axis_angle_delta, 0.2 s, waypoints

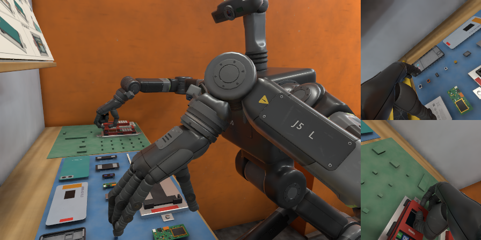R 501 -428 30, 4 -4 -100, 100 8 4, 5, tips 18 32 107, 18 60 108, 6 44 66, -10 41 59, -21 41 53. L 432 318 96, -1 0 -100, -100 0 1, 96, tips 15 12 123, 21 -106 124, 4 -106 125, -13 -107 122, -28 -104 102. Base. Camera 503 635 316, -30 -93 -23, -95 30 3

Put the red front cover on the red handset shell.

right position: 0.0 0.0 -0.4; gripper: 0.0; thumb: 0.0 0.3 -0.2; index: 0.1 -0.3 -0.2; middle: 0.0 0.0 0.0; ring: 0.0 0.0 0.0; little: 0.0 0.0 0.0
left position: 0.0 0.0 0.0
base: 0.0 0.0 0.0
